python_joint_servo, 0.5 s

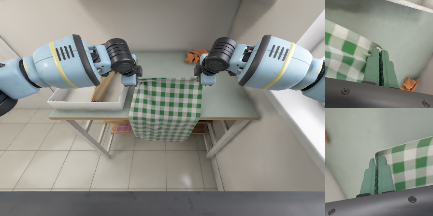R joints 116 35 -90 94 59 -72 -27, 651 -170 916, 54 1 -84, -84 -1 -54, 2. L joints 116 29 -91 93 57 -74 -22, 648 123 916, 55 -1 -83, 83 -1 55, 3. Torso joints 382. Base. Head 0 52. Camera 194 0 1278, 62 0 -79, 0 -100 0
right.servo_j([2.021, 0.611, -1.569, 1.640, 1.023, -1.262, -0.466])
right.gripper.move(0.002)
left.servo_j([2.027, 0.505, -1.581, 1.616, 0.997, -1.291, -0.386])
left.gripper.move(0.003)
torso.move(0.382)
base.move(0.000, 0.000, 0.000)
head.move(0.000, 0.908)

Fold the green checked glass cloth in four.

right.servo_j([2.019, 0.612, -1.574, 1.635, 1.018, -1.266, -0.466])
right.gripper.move(0.000)
left.servo_j([2.024, 0.506, -1.585, 1.612, 0.992, -1.294, -0.384])
left.gripper.move(0.005)
base.move(0.123, 0.002, -0.004)
